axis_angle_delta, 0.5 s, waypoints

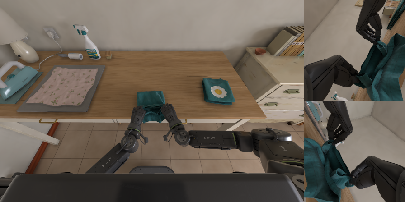R 461 -70 862, 81 8 -57, 47 49 74, 0, tips 11 33 104, 19 42 106, 2 41 107, -11 38 102, -24 40 91. L 447 62 862, 81 8 -58, -56 38 -74, 0, tips 12 -35 104, 18 -42 105, 4 -43 107, -10 -38 102, -24 -40 92. Base. Head 0 54. Camera 125 -1 1403, 58 0 -81, 0 -100 0

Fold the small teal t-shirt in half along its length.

right position: -2.1 -0.2 -1.5; rotation: 0.16 -0.99 0.00 3.4; thumb: 0.7 3.6 -2.1; index: -0.5 -2.4 -1.3; middle: 0.3 -1.2 -0.7; ring: 0.0 0.0 0.0; little: 0.0 0.0 0.0
left position: -2.0 -0.1 -1.5; rotation: 0.17 -0.98 0.13 3.2; thumb: 0.6 -3.5 -2.2; index: -0.4 2.2 -1.2; middle: 0.1 1.4 -0.8; ring: 0.0 0.0 0.0; little: 0.0 -0.1 0.0
